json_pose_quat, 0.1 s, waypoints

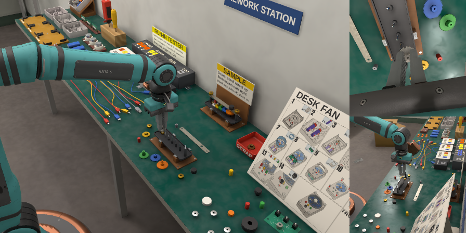R 575 -217 888, 0 0 -100, -96 26 1, 9. Camera -124 -869 1639, 61 52 -60, 64 -76 0
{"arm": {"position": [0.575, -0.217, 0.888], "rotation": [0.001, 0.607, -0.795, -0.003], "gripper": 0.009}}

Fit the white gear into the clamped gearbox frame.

{"arm": {"position": [0.585, -0.225, 0.887], "rotation": [-0.002, 0.609, -0.793, -0.001], "gripper": 0.000}}
